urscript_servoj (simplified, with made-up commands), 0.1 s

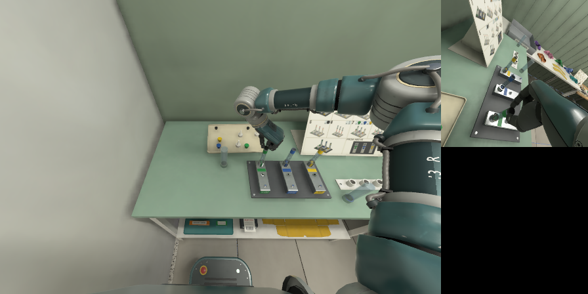R joints 108 30 -121 96 -86 103 -15, 514 -183 1024, 0 0 -100, -25 -97 0, 6, tips 15 30 125, 16 58 126, 7 44 65, -10 42 57, -21 41 52. Torso joints 759. Base. Camera 131 -2 1476, 64 1 -77, 2 -100 0
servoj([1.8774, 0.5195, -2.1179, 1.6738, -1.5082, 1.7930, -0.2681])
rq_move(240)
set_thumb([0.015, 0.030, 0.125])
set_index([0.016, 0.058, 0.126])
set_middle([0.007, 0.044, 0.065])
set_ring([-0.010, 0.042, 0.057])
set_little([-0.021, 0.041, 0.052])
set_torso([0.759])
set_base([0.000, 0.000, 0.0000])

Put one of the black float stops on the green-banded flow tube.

servoj([1.8724, 0.5195, -2.1197, 1.6749, -1.5118, 1.7886, -0.2647])
rq_move(255)
set_thumb([0.016, 0.039, 0.123])
set_index([0.017, 0.050, 0.124])
set_ring([-0.010, 0.042, 0.058])
set_base([0.000, 0.000, -0.0001])
